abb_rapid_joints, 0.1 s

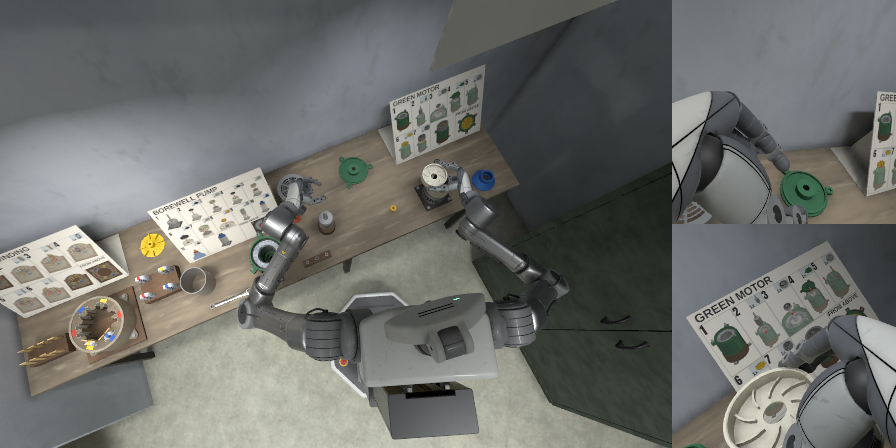R joints 13 47 -32 130 7 -57 113, 602 -190 230, 42 71 -57, 86 -51 0, 86, tips 10 -1 135, 26 104 137, 7 99 135, -11 47 60. L joints 9 41 -2 139 46 -72 74, 553 238 289, 19 -75 -64, -97 -25 0, 21, tips 14 -25 134, 17 -77 135, 7 -47 80, -11 -44 71. Torso joints 812. Base. Camera 97 202 1436, 28 -1 -96, -7 -100 -1
T_ROB_R: MoveAbsJ [13.3,47.0,-32.3,130.2,7.4,-56.8,112.7], vmax, fine, tool0;
T_ROB_R: g_MoveTo 86.2;
T_ROB_R: Set_thumb [10.2,-0.5,134.6];
T_ROB_R: Set_index [25.7,104.3,137.3];
T_ROB_R: Set_middle [6.8,99.4,135.3];
T_ROB_R: Set_ring [-10.7,46.6,60.4];
T_ROB_L: MoveAbsJ [8.7,40.7,-1.8,138.9,46.4,-71.8,74.3], vmax, fine, tool0;
T_ROB_L: g_MoveTo 20.7;
T_ROB_L: Set_thumb [14.4,-25.0,133.7];
T_ROB_L: Set_index [16.7,-76.8,135.4];
T_ROB_L: Set_middle [7.0,-47.1,79.6];
T_ROB_L: Set_ring [-11.0,-43.6,71.4];
Set_torso [811.9];
Set_base [0.0,0.0,0.0];

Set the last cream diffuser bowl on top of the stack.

T_ROB_R: MoveAbsJ [10.4,50.7,-28.7,127.3,11.1,-50.1,111.1], vmax, fine, tool0;
T_ROB_R: g_MoveTo 71.3;
T_ROB_R: Set_thumb [8.7,14.5,135.6];
T_ROB_R: Set_index [25.6,103.9,137.3];
T_ROB_R: Set_middle [6.8,87.9,134.4];
T_ROB_R: Set_ring [-10.6,45.9,60.8];
T_ROB_L: g_MoveTo 20.6;
T_ROB_L: Set_thumb [14.6,-25.0,133.8];
T_ROB_L: Set_index [16.7,-76.2,135.4];
T_ROB_L: Set_middle [7.0,-47.2,79.8];
T_ROB_L: Set_ring [-11.0,-43.5,71.0];
Set_base [0.0,-0.1,0.0];
